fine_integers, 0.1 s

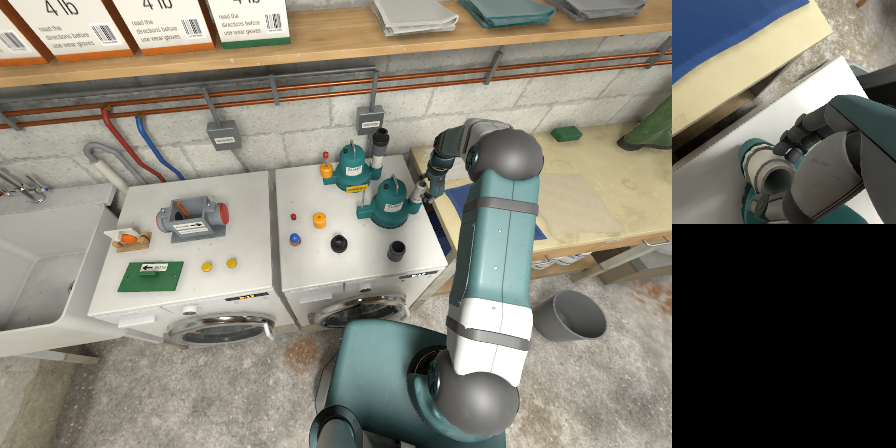R 685 45 141, 48 37 -80, -63 -48 -60, 43, tips 17 16 124, 22 72 125, 5 76 126. Base. Head 15 58. Camera 6 190 879, 51 14 -85, 26 -97 0
68458,4512,14146,-22716,11245,-3794,4338,1661,1560,12428,2157,7213,12484,455,7582,12562,0,0,0,2624,10117

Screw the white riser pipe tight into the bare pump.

68361,5024,14086,-21053,14756,-4913,2868,1566,1818,12376,2108,7122,12434,453,7490,12513,11,0,2,2601,10105
